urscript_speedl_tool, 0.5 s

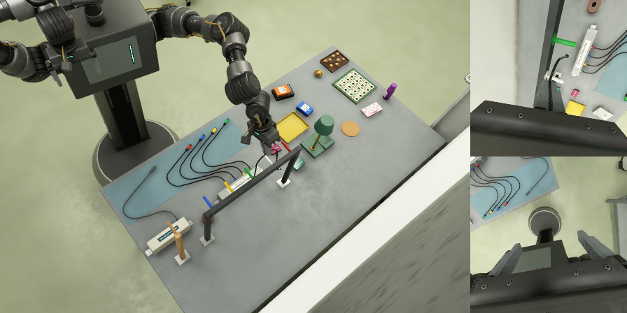R -424 954 786, 0 100 0, -88 0 -48, 110. L 191 1121 631, 26 94 -23, -57 34 75, 4. Camera 1477, 6 88 47, 100 -7 0

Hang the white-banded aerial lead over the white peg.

speedl(in_tool([0.000, 0.000, 0.000, 0.00, 0.00, 0.00]), a=5) # right
rq_move(0) # right
speedl(in_tool([0.000, -0.009, 0.004, 0.00, 0.00, 0.00]), a=5) # left
rq_move(255) # left
